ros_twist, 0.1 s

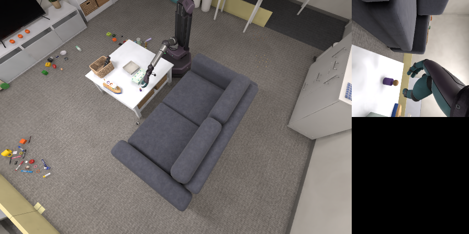R 853 253 551, 74 -30 -60, 46 88 11, 41, tips 15 19 124, 24 74 126, 6 75 126, -10 40 66, -21 39 59. Base. Camera 1357 1285 2080, -30 -26 -92, -71 71 3

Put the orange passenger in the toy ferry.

twist: {linear: {x: 0.000, y: 0.000, z: 0.000}, angular: {x: 0.00, y: 0.00, z: 0.00}}
gripper: {position: 0.041}
thumb: {thumb_x: 0.000, thumb_y: 0.000, thumb_z: 0.000}
index: {index_x: 0.000, index_y: 0.000, index_z: 0.000}
middle: {middle_x: 0.000, middle_y: 0.000, middle_z: 0.000}
ring: {ring_x: 0.000, ring_y: 0.000, ring_z: 0.000}
little: {little_x: 0.000, little_y: 0.000, little_z: 0.000}
cmd_vel: {linear: {x: 0.000, y: 0.000}, angular: {z: 0.00}}
